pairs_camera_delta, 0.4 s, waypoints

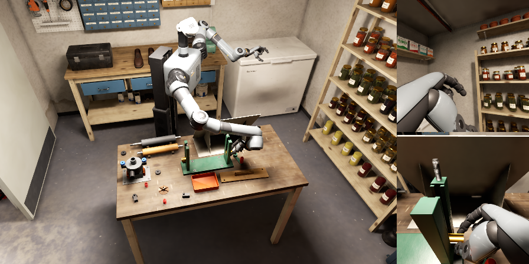R 217 126 1654, -56 66 50, 9 -55 83, 3, tips 17 35 123, 25 63 124, 6 45 63, -14 43 56. L 516 -598 2047, 81 49 32, -49 87 -11, 40, tips 17 -8 123, 27 -85 125, 6 -44 75, -13 -40 67. Base. Camera 1288, 1 -75 -66

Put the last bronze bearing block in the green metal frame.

R: position x=-1 y=+1 z=+2 grip=+3 thumb thumb_x=-1 thumb_y=-3 thumb_z=+0 index index_x=+0 index_y=+3 index_z=+0 middle middle_x=+0 middle_y=+0 middle_z=+0 ring ring_x=+0 ring_y=+0 ring_z=+0 | L: position x=+1 y=+0 z=+0 grip=+1 thumb thumb_x=+0 thumb_y=+0 thumb_z=+0 index index_x=+0 index_y=+0 index_z=+0 middle middle_x=+0 middle_y=+0 middle_z=+0 ring ring_x=+0 ring_y=+0 ring_z=-1 | base forward=+0 left=+0 turn_left=+0.0
